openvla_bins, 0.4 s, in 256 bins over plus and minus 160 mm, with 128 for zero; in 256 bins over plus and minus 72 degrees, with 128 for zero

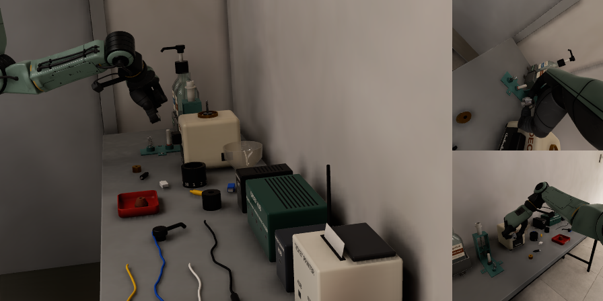R -185 -82 1816, 44 83 33, -11 -31 94, 11, tips 23 34 129, 23 77 130, 8 53 78, -14 50 70. Camera 528, -6 -96 -27

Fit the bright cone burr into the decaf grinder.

188 75 92 137 151 136 0 129 131 127 129 125 127 128 129 127 128 129 127
